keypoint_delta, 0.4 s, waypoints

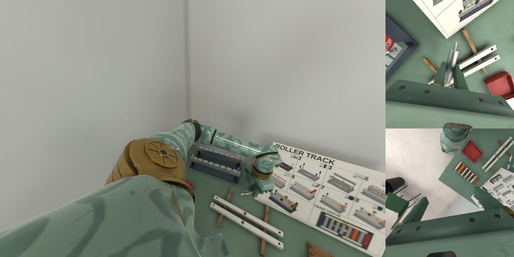R 362 87 -140, 0 100 0, -31 0 95, 110. L 263 527 332, 1 100 0, 19 0 -98, 19. Base. Head 72 32. Camera 1443, 0 53 85, 100 0 0

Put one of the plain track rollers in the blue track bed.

R500500500500500500500500500 L389477606502500522494500478 B500500500 E500500
